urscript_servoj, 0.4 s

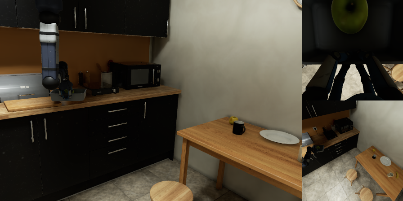R joints 40 -12 122 -6 -87 138, 251 -197 1007, 30 -24 -92, -95 -17 -26, 4, tips 0 -10 146, 10 0 147, -1 10 146, -10 2 146. Torso joints 593. Base. Camera -1311 548 1431, 67 -70 -25, -71 -70 5
servoj([0.6924, -0.2174, 2.1331, -0.0994, -1.5208, 2.4161])
rq_move(248)
set_thumb([0.000, -0.010, 0.146])
set_index([0.010, 0.000, 0.147])
set_middle([-0.001, 0.010, 0.146])
set_ring([-0.010, 0.002, 0.146])
set_torso([0.593])
set_base([0.000, 0.000, 0.0000])

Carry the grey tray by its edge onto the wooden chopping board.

servoj([0.3922, -0.2090, 2.1315, -0.1039, -1.5346, 2.4318])
rq_move(255)
set_thumb([-0.001, 0.005, 0.138])
set_index([-0.013, 0.009, 0.131])
set_middle([0.009, -0.005, 0.136])
set_ring([0.009, -0.010, 0.134])
set_base([0.000, 0.000, -0.0001])
